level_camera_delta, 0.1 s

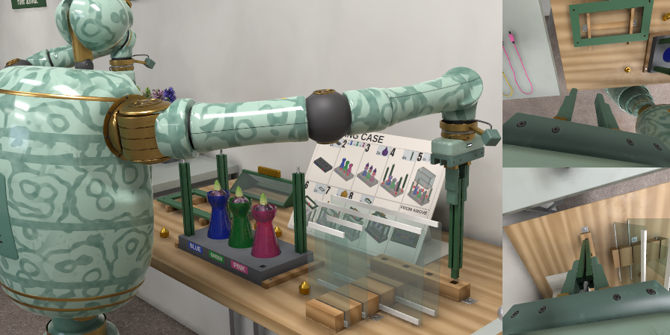R 386 387 1226, 1 100 0, -78 1 -63, 20. L -371 283 1843, 0 100 0, 36 0 -93, 34. Base. Camera 600, -1 24 97, 100 5 0

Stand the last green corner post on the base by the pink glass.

R499486500500500500480 L500500500 B500500500
